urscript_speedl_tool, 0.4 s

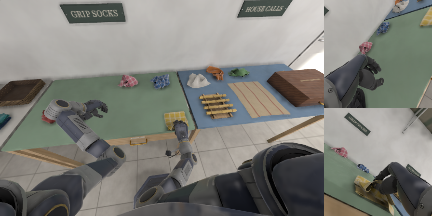R 90 642 364, -13 58 80, -9 -81 58, 0, tips 17 38 125, 21 51 126, 8 50 127, -13 47 122, -28 49 109. L -363 549 384, 3 100 8, -36 9 -93, 21, tips 15 -29 124, 21 -65 125, 4 -65 125, -13 -65 122, -27 -68 109. Base. Camera 1492, 0 79 61, 100 0 0

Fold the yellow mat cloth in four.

speedl(in_tool([0.004, 0.080, 0.023, 0.12, -0.02, 0.01]), a=5) # right
rq_move(255) # right
set_thumb([0.000, 0.000, 0.000]) # right
set_index([0.000, 0.000, 0.000]) # right
set_middle([0.000, 0.000, 0.000]) # right
set_ring([0.000, 0.000, 0.000]) # right
set_little([0.000, 0.000, 0.000]) # right
speedl(in_tool([0.000, 0.000, 0.000, 0.00, 0.00, 0.00]), a=5) # left
rq_move(199) # left
set_thumb([0.000, 0.000, 0.000]) # left
set_index([0.000, 0.000, 0.000]) # left
set_middle([0.000, 0.000, 0.000]) # left
set_ring([0.000, 0.000, 0.000]) # left
set_little([0.000, 0.000, 0.000]) # left
set_base([0.000, 0.000, 0.000])
